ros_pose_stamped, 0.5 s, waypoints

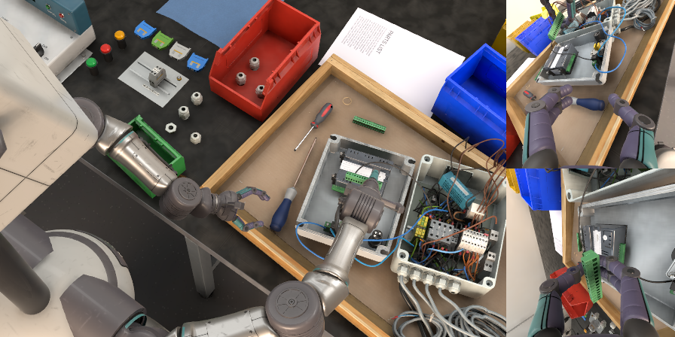R 542 -298 164, 70 16 -70, -67 -22 -71, 6, tips 0 -8 94, 8 9 96, -8 10 96. L 372 -153 144, 58 -64 -50, -81 -40 -42, 39, tips 0 25 96, 8 -25 96, -8 -25 97. Camera -65 -439 1334, 37 26 -89, 59 -81 1
right_pose: {position: {x: 0.5418, y: -0.2983, z: 0.1637}, orientation: {x: -0.738, y: 0.552, z: -0.251, w: 0.295}}
right_gripper: {position: 0.0062}
right_thumb: {thumb_x: 0.0000, thumb_y: -0.0080, thumb_z: 0.0938}
right_index: {index_x: 0.0076, index_y: 0.0087, index_z: 0.0956}
right_middle: {middle_x: -0.0076, middle_y: 0.0104, middle_z: 0.0957}
left_pose: {position: {x: 0.3722, y: -0.1531, z: 0.1438}, orientation: {x: 0.677, y: -0.540, z: 0.493, w: 0.080}}
left_gripper: {position: 0.0389}
left_thumb: {thumb_x: 0.0000, thumb_y: 0.0253, thumb_z: 0.0961}
left_index: {index_x: 0.0076, index_y: -0.0249, index_z: 0.0964}
left_middle: {middle_x: -0.0076, middle_y: -0.0247, middle_z: 0.0966}

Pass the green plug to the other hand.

right_pose: {position: {x: 0.4665, y: -0.1576, z: 0.1864}, orientation: {x: -0.757, y: 0.546, z: -0.189, w: 0.305}}
right_gripper: {position: 0.0000}
right_thumb: {thumb_x: 0.0000, thumb_y: 0.0062, thumb_z: 0.0865}
right_index: {index_x: 0.0076, index_y: -0.0029, index_z: 0.0906}
right_middle: {middle_x: -0.0076, middle_y: -0.0044, middle_z: 0.0886}
left_pose: {position: {x: 0.3848, y: -0.0508, z: 0.1966}, orientation: {x: 0.745, y: -0.517, z: 0.342, w: 0.246}}
left_gripper: {position: 0.0386}
left_thumb: {thumb_x: 0.0000, thumb_y: 0.0260, thumb_z: 0.0959}
left_index: {index_x: 0.0076, index_y: -0.0250, index_z: 0.0965}
left_middle: {middle_x: -0.0076, middle_y: -0.0249, middle_z: 0.0962}
